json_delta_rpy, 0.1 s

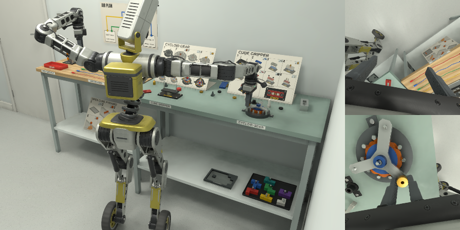R 228 -631 67, 0 0 -100, -95 31 0, 24. L 285 425 317, 0 0 -100, 91 41 0, 110. Base. Camera -1472 -601 778, 88 22 -43, 24 -97 0

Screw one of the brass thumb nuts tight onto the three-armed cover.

{"right": {"rotation": {"roll": 0.0, "pitch": 0.0, "yaw": -12.5}, "grip": 0.00}}
